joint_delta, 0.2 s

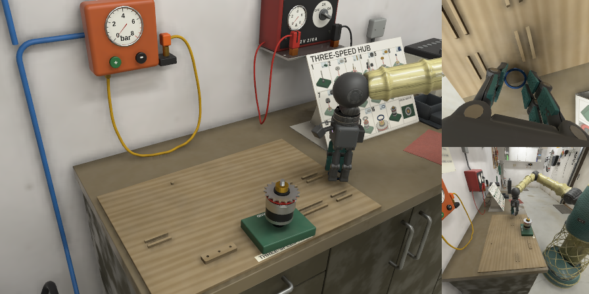R joints 149 74 24 120 -82 -77 1, 580 -473 41, 0 0 -100, 57 -82 0, 40. Torso joints 591. Camera 251 450 654, 53 -68 -51, -78 -62 1

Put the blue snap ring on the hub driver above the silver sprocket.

R495469531513530495530460
